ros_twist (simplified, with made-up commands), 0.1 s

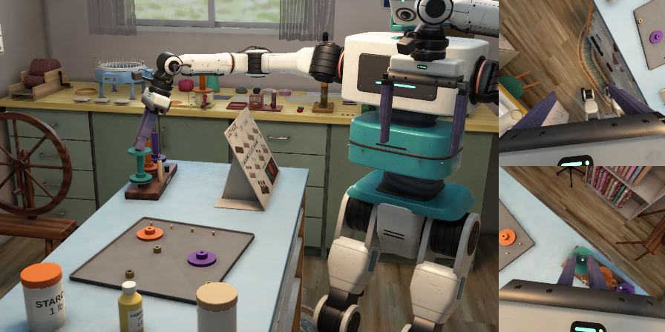R 323 -715 916, 34 -20 -92, -51 -86 0, 25. L 408 165 1100, 0 0 -100, 0 -100 0, 128. Base. Camera 1489 536 1419, -77 -55 -32, -59 81 1

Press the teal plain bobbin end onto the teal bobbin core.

right_twist: {linear: {x: 0.002, y: 0.002, z: 0.000}, angular: {x: -0.01, y: 0.01, z: -0.61}}
right_gripper: {position: 0.000}
left_twist: {linear: {x: 0.000, y: 0.000, z: 0.000}, angular: {x: 0.00, y: 0.00, z: 0.00}}
left_gripper: {position: 0.128}
cmd_vel: {linear: {x: 0.000, y: 0.000}, angular: {z: 0.00}}
